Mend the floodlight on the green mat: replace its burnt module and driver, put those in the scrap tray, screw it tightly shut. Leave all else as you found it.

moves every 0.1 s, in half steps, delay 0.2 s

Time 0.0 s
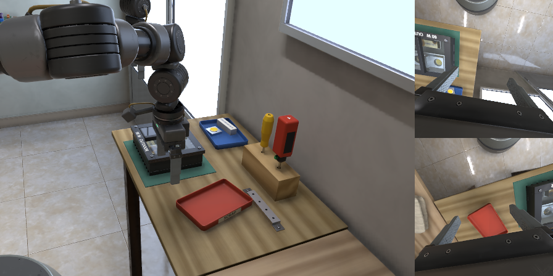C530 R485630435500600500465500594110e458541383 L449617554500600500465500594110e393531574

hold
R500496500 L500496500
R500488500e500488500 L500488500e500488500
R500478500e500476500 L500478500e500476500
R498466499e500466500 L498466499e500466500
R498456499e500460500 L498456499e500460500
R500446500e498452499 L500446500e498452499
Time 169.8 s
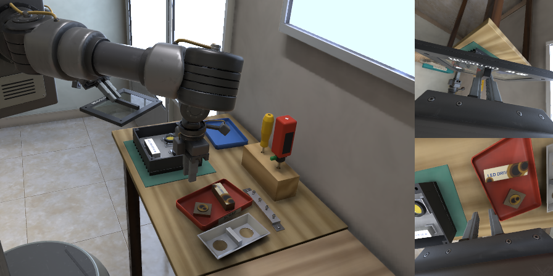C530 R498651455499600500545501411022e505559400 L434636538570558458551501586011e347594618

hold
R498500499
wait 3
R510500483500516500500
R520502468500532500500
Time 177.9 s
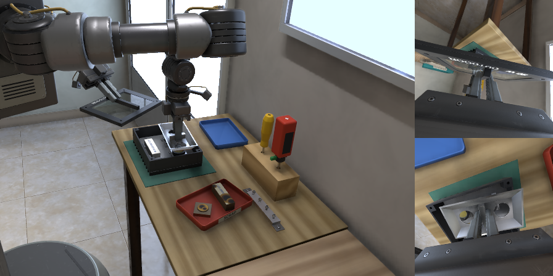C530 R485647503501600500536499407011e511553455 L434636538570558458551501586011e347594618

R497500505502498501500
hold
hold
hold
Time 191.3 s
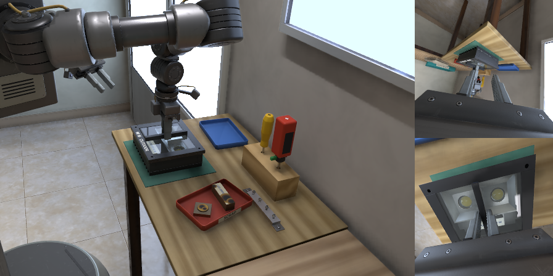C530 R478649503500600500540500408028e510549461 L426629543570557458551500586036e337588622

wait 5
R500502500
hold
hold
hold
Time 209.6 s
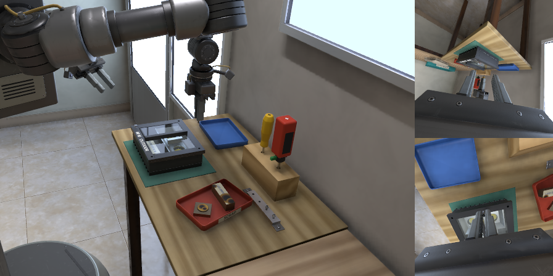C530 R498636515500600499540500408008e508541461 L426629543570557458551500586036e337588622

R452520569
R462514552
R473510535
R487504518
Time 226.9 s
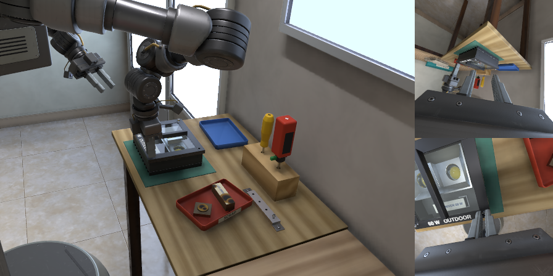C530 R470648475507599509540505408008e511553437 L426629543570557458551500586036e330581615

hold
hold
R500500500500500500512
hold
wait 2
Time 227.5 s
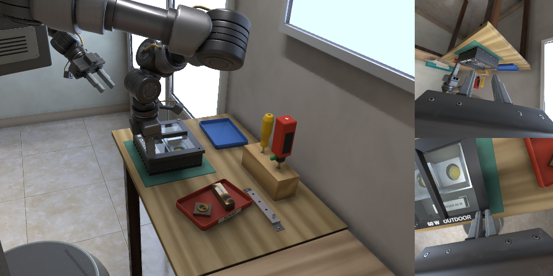C530 R470648475507599509540505408015e511553437 L426629543570557458551500586036e330581615

hold
hold
R500492500
R506484497e502480497
R528482486e503472458
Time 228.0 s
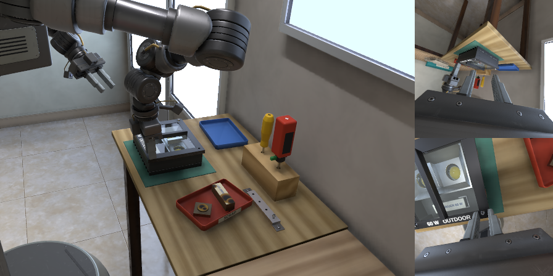C530 R470648475507599509540505408020e512553438 L426629543570557458551500586036e330581615

R555486471499500502500e498470414
R580496456498500503500e490470384
R597504447496500503503e482478382
R602508445496500503500e479478394
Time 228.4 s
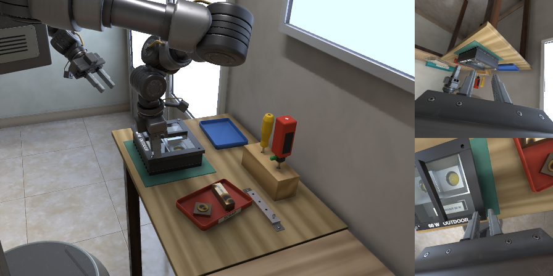C530 R480645470506599508540505408020e511547423 L426629543570557458551500586036e330581615

R601508447
R603506448497500501500
R603506448497500501500
R604508446496500503500
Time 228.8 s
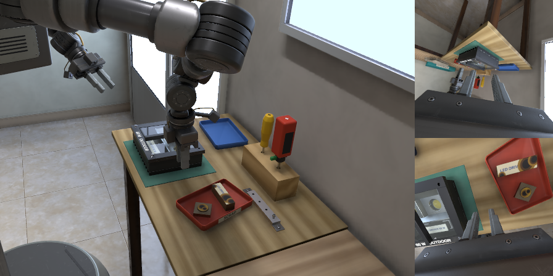C530 R498646460505600506540504408023e506543405 L426629543570557458551500586036e330581615

R601508447496500503500
R604508446496500503500
R600506449
R601506447497500501500e504496509
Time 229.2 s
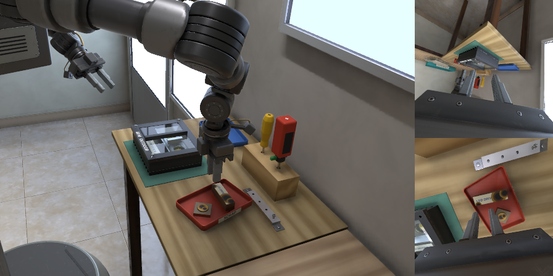C530 R519648449503600504540502408023e504542399 L426629543570557458551500586036e330581615

R601508447497500501500e511496525
R596508451496500503500e513502535
R585506456
R565504466496500500500
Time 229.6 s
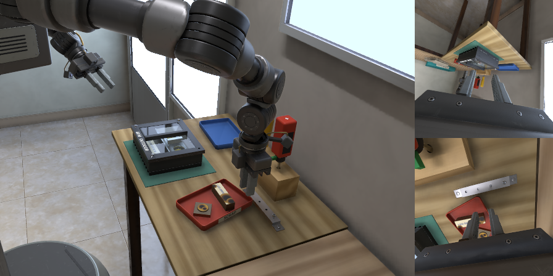C530 R540649438501600502540502408023e506542403 L426629543570557458551500586036e330581615

R546502475
R524502486
R507500495
hold
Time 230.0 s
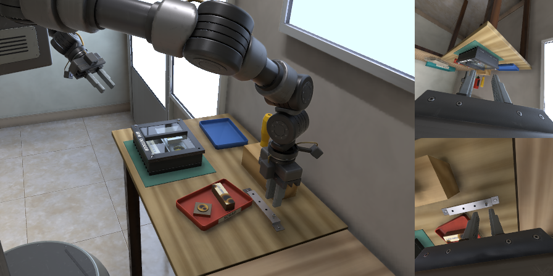C530 R552650432500600500540500408023e508544408 L426629543570557458551500586036e330581615

hold
hold
R500504500 L500504500
R500516500e500516500 L500516500e498518499
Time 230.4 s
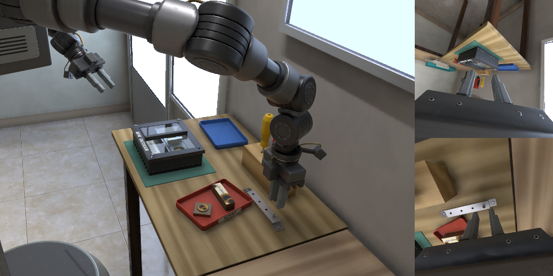C530 R552650432500600500540500408023e508544408 L426629543570557458551500586036e330581615

R500532500e500532500 L500532500e500532500
R500538500e500540500 L500538500e499540502
R500530500e500532500 L500530500e499530502
R500514500 Le500516500
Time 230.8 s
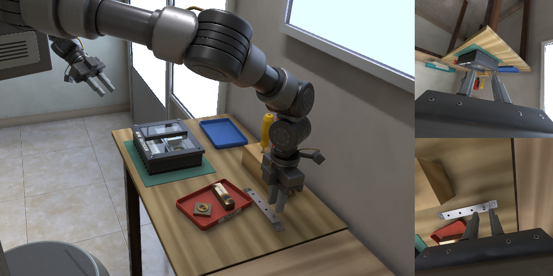C530 R552656432500600500540500408023e508549408 L426634543570557458551500586036e330586615

hold
hold
hold
hold
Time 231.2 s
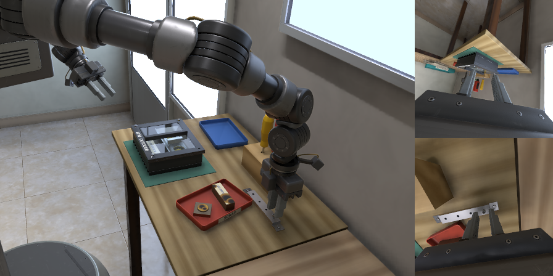C530 R552658432501600500540500408023e508551408 L426636543570557458551500586036e330588615

hold
hold
hold
R500512500
R502522501501500503484
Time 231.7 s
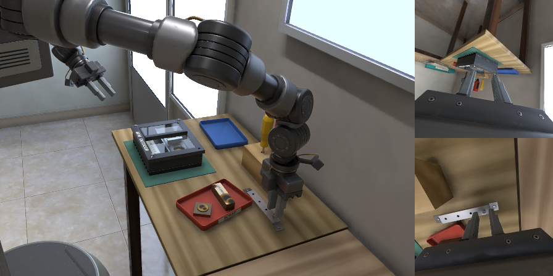C530 R552658432500600500540500408023e508551408 L426636543570557458551500586036e330588615

R502520501
R502508501500500500500
hold
hold
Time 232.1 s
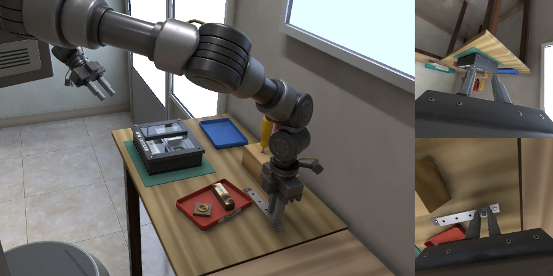C530 R553661432499600500540501408008e508554410 L426636543570557458551500586036e330588615

R499500497500500500497
hold
R500500500
hold
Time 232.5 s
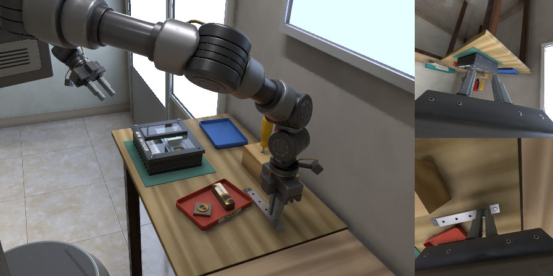C530 R553661432500600500540500408008e508553410 L426636543570557458551500586036e330588615

hold
R500488500
R500474500
R500466500
R495464502
R475466516
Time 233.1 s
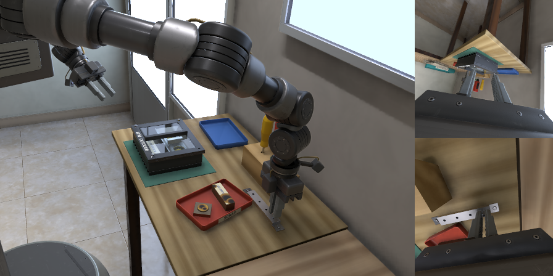C530 R553658432500600500540500408008e508551408 L426636543570557458551500586036e330588615

R452470533
R430476548
R415480558
R409484564
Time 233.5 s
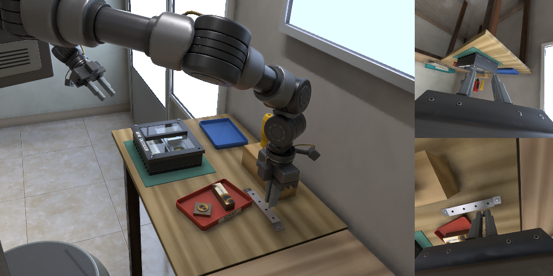C530 R546651436500600500540500408008e506547403 L426636543570557458551500586036e330588615

R411484569e503490506
R417484575e510492524
R423484580e515490538
R430484587
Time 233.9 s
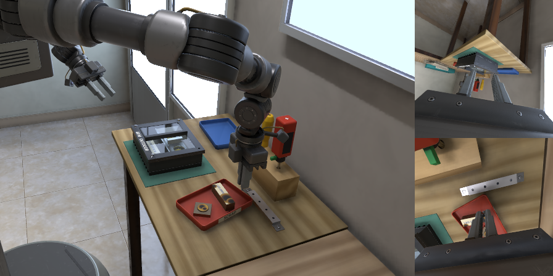C530 R528648449500600500540500408008e506546403 L426636543570557458551500586036e330588615

R437484591
R443482597
R448484597
R453482591
